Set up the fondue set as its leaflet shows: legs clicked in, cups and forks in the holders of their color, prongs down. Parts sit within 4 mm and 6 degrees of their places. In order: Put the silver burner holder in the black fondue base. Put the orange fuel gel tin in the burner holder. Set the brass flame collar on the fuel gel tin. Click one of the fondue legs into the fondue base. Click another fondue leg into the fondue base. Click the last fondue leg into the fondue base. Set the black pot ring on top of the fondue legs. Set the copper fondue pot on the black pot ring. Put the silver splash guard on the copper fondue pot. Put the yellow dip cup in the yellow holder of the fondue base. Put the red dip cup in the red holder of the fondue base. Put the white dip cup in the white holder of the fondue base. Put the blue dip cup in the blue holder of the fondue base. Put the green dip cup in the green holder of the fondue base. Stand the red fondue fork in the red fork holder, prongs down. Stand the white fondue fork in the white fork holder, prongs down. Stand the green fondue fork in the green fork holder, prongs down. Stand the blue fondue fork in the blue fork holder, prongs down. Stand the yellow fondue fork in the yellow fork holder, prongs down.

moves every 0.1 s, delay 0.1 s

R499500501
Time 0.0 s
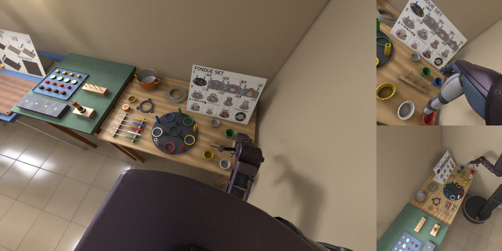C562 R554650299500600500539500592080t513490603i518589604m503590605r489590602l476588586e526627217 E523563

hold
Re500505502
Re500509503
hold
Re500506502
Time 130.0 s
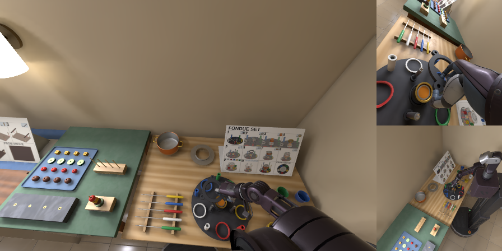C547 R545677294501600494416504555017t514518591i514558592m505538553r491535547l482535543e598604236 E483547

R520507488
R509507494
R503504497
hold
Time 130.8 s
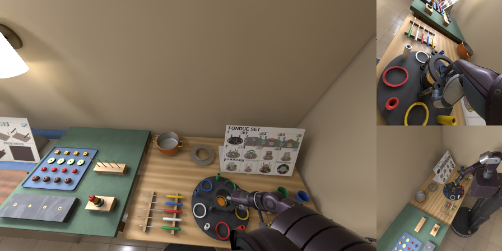C547 R554680288500600494416503554017t514518591i514558592m505538553r491535547l482535543e603596235 E483547

R498499500
R497502500498500502500
R497506501496499504500
R498509502496499504500
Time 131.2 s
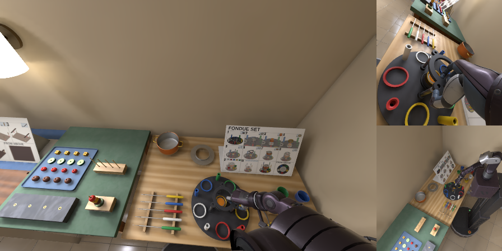C547 R554681288499600492416503554017t514518591i514558592m505538553r491535547l482535543e603596236 E483547

R498510502497499503500
R498509501
R498507500
R498504499
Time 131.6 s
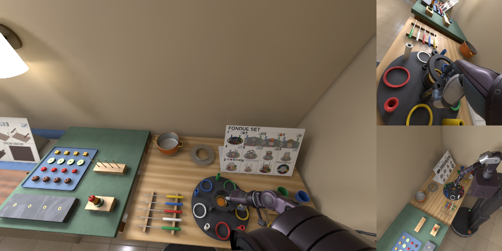C547 R554685288496599489415502553017t514518591i514558592m505538553r491535547l482535543e602599239 E483547

hold
Rt501520493i505479486r500501500
hold
hold
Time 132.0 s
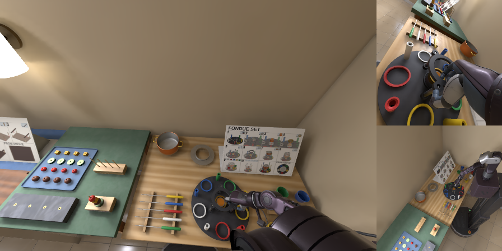C547 R554686288496599489415502553017t514518591i514558592m505538553r491535547l482535543e601600239 E483547

hold
hold
R497498501
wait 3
R497499500t500511497i502488494
Rt500501500i500499500
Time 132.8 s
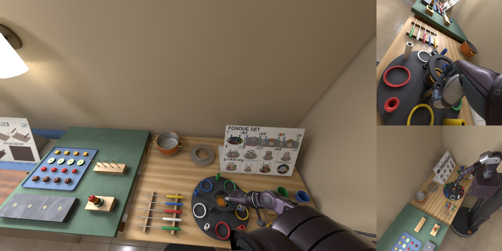C547 R554686288496599489415502553017t514518591i514558592m505538553r491536547l482535542e601600239 E483547

Rt500498500i500502500
Rt499496500i499504500
Rt499490500i499511499m500499502r500500501l500500501
Rt497490500i499510499m500500505r500499504l500498504
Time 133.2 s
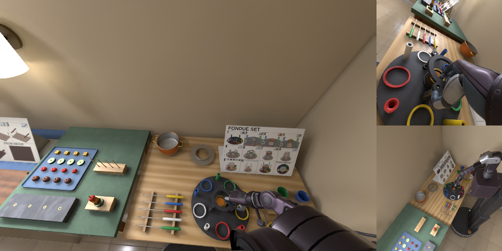C547 R553686289495599489415502553021t514515592i514560593m505538553r491536547l482535542e601600239 E483547

Rt498494499i499506499m500500505r500499503l500499503
Rt500501499m500500505r500498505l501498505
R500495500m500500504r500500503l500500503
R499486500m500499504
